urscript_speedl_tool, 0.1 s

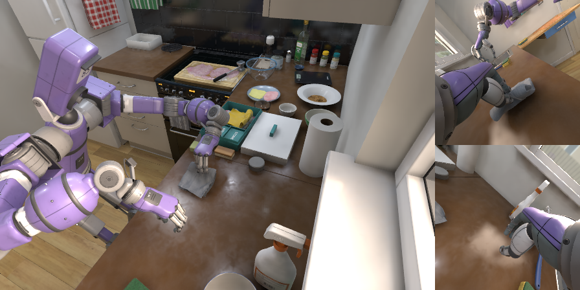R -159 621 386, 9 100 -2, 98 -9 -20, 28, tips 15 25 124, 21 69 125, 4 69 125, -13 69 121. L -97 695 650, -13 93 -35, 36 37 85, 0, tips 15 -37 125, 21 -50 126, 3 -48 126, -13 -47 121. Base. Camera 754, -3 66 75, 100 5 0

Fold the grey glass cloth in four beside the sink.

speedl(in_tool([0.000, 0.000, 0.000, 0.00, 0.00, 0.00]), a=5) # right
rq_move(179) # right
set_thumb([0.000, 0.000, 0.000]) # right
set_index([0.000, 0.000, 0.000]) # right
set_middle([0.000, 0.000, 0.000]) # right
set_ring([0.000, 0.000, 0.000]) # right
speedl(in_tool([0.004, 0.079, 0.028, 0.00, 0.00, 0.00]), a=5) # left
rq_move(255) # left
set_thumb([0.000, 0.000, 0.000]) # left
set_index([0.000, 0.000, 0.000]) # left
set_middle([0.000, 0.000, 0.000]) # left
set_ring([0.000, 0.000, 0.000]) # left
set_base([0.000, 0.000, 0.00])
